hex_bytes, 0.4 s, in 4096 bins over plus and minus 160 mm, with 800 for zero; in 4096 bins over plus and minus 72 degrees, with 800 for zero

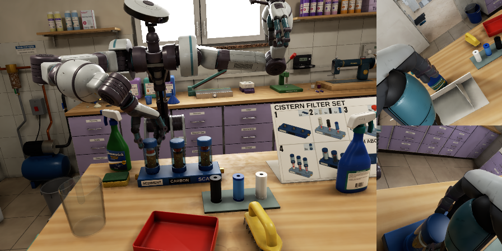R -173 355 941, 1 100 0, 73 -1 68, 49, tips 22 22 153, 30 93 155, 5 91 154. L 376 34 1188, 0 100 0, -2 0 100, 119, tips 21 14 152, 30 -130 154, 6 -130 154. Base. Camera 522, -2 31 95, 100 7 0

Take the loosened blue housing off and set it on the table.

7FE8037F77F77FE2E0B6D800800800800800800800800800800800800800800800000800800800800800800800800800800800800
